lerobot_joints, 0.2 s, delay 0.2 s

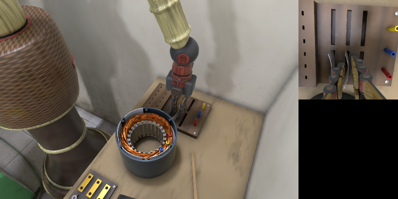R joints 28 42 45 69 1 24 102, 558 -279 60, 0 1 -100, 75 -67 0, 12. Torso joints 390. Camera 335 -710 684, 16 63 -76, 95 -29 -4
{"j1.pos": 28.4, "j2.pos": 41.5, "j3.pos": 44.7, "j4.pos": 69.0, "j5.pos": 1.3, "j6.pos": 24.2, "j7.pos": 102.1, "grip.pos": 9, "t1.pos": 390.5}

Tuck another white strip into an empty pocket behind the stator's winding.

{"j1.pos": 28.4, "j2.pos": 41.5, "j3.pos": 44.7, "j4.pos": 69.0, "j5.pos": 1.3, "j6.pos": 24.2, "j7.pos": 102.1, "grip.pos": 0, "t1.pos": 390.5}
